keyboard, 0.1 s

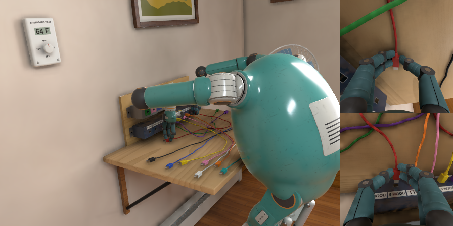R 118 481 1671, -19 98 -3, -53 -13 -84, 8, tips 0 -13 146, 12 11 146, -12 13 147. L -48 535 1409, -11 99 -3, 44 2 -90, 8, tips 0 13 145, 12 -10 146, -12 -14 147. Base. Camera 553, -2 27 96, 100 9 0

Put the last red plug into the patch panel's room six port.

R> a1 w1 x8 L> x8
